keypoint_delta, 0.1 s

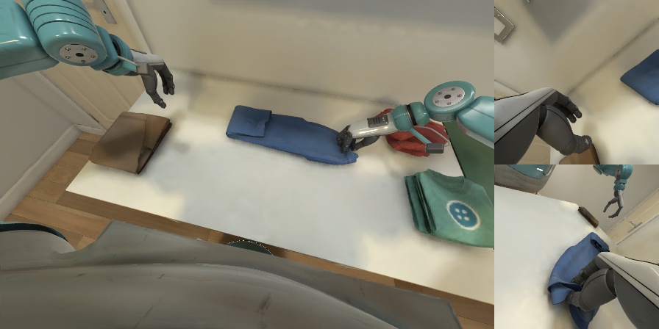R 309 435 288, -5 100 1, -98 -5 22, 1, tips 14 34 125, 22 51 126, 2 49 124. L -222 310 375, 0 100 0, -12 0 -99, 37, tips 15 -21 124, 21 -72 125, 4 -73 125. Base. Head 12 62. Camera 453, 0 88 47, 100 0 0

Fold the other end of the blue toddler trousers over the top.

R496493500499500500507501498t506537483i497477488m503490495 L500500500501500505500500496t500500500i500500500m500499501 B500500500
